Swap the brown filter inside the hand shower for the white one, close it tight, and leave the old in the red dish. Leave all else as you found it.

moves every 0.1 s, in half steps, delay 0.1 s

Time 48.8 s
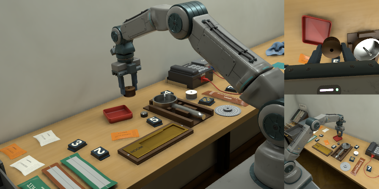C522 R473618551500600500578500563049e525538482

R448550487
R474546494
R493528499
hold
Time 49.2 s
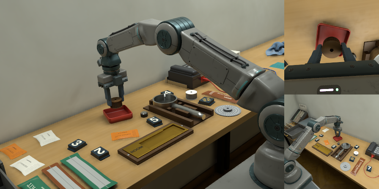C522 R461628547500600500578500563049e518547483

hold
hold
hold
R504522498
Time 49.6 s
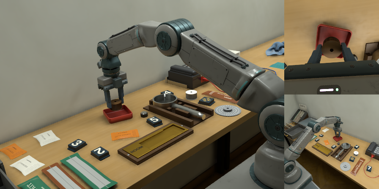C522 R460629547500600500578500563049e518548483

R505542497
R504544498
R501528498
R500512500
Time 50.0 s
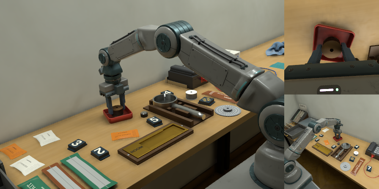C522 R461637547500600500578500563049e517550484

R500504500
hold
hold
R500500500500500500511
hold
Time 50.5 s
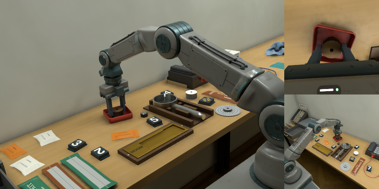C522 R461638547500600500578500563050e517550484

hold
hold
R500496500
R500476500
R504454501500500500508
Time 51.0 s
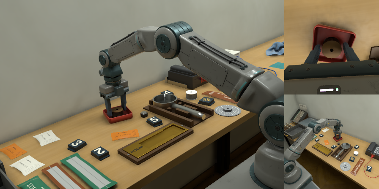C522 R461636547500600500578500563060e517550483

R525444508
R545448518
R570458529
R588472536
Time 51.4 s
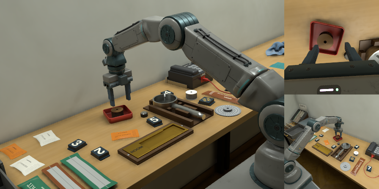C522 R470625550500600500578500563068e523541483

R597484538498500499500
R598492539
R597498541
R597500541
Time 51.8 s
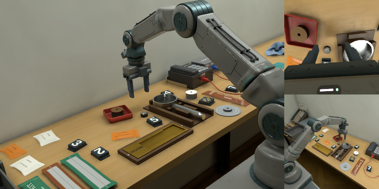C522 R490623559500600500578500563068e534535487

R597500541
R598500539
R598498539
R598498539
